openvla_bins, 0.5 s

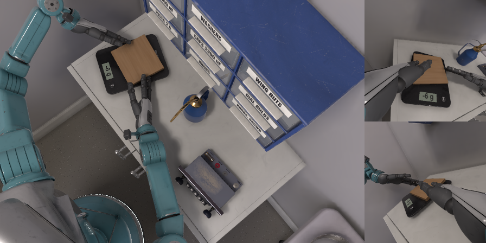R -191 -68 1100, -79 -35 50, 52 -81 26, 48, tips 69 88 86, 34 145 94, 4 157 97. L -254 -206 1094, 22 91 35, -72 39 -58, 49, tips 68 -88 86, 34 -145 95, 7 -158 96. Camera 1084, 0 -25 -97

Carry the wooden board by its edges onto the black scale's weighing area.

128 128 132 128 128 128 121 128 128 128 128 128 128 129 128 128 127 128 132 128 128 128 87 128 128 128 128 128 128 127 128 129
